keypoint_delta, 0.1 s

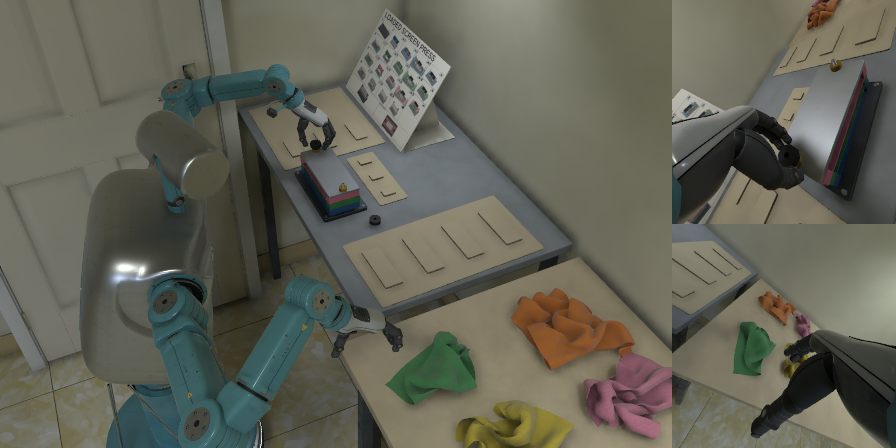R 33 1124 855, 0 100 0, 98 0 20, 96, tips 15 -12 123, 21 106 124, 4 106 125. L -87 1208 1654, -2 100 1, -99 -2 12, 41, tips 15 -19 125, 24 -74 126, 7 -74 125. Base. Camera 1318, -2 68 73, 100 2 0

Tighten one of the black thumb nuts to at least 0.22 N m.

R500500500 L500499501509501472494500525t500499500i500500500 B500500500
